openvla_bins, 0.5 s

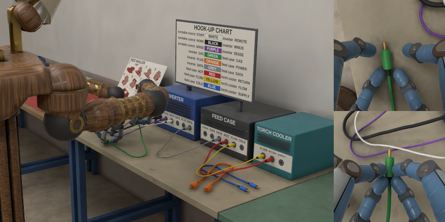R -148 49 2537, -20 56 81, 83 54 -16, 12, tips 0 -20 179, 20 0 179, 5 12 174, -11 -4 174. L -294 137 2517, -20 75 63, 37 -53 76, 44, tips 0 42 179, 42 0 179, 2 -22 177, -22 1 177. Base. Camera 821, 1 -96 -26

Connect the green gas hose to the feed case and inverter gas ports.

128 128 128 128 128 128 0 128 128 128 128 128 128 128 128 128 128 128 128 128 129 128 128 128 128 48 128 118 128 122 128 129 125 137 126 137 125 125 128 128 128
